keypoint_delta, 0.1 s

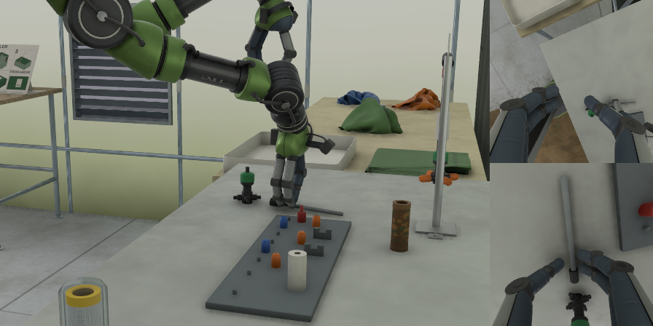R 91 358 1259, -3 100 2, -45 0 -89, 19, tips 0 -19 145, 12 17 147, -12 18 147. L 54 126 1475, -8 99 7, 75 10 -65, 38, tips 0 28 145, 12 -27 147, -12 -27 147. Base. Camera 380, 0 22 97, 100 -1 0

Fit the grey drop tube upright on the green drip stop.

R499507501499500495503500503t500500500i500500500m500500500 L500500500503500497496499503t500500501i500500500m500500500 B500500500
